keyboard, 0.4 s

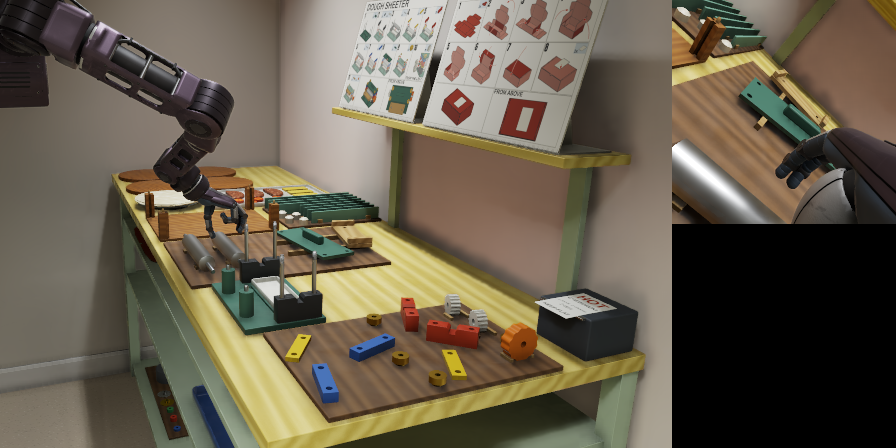R -246 414 1443, 13 99 6, 90 -14 41, 50, tips 13 8 105, 20 71 105, 5 71 105, -8 34 56, -18 33 50. Base. Camera 486, 1 26 97, 100 -3 0

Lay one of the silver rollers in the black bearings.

> d3 f27 w1
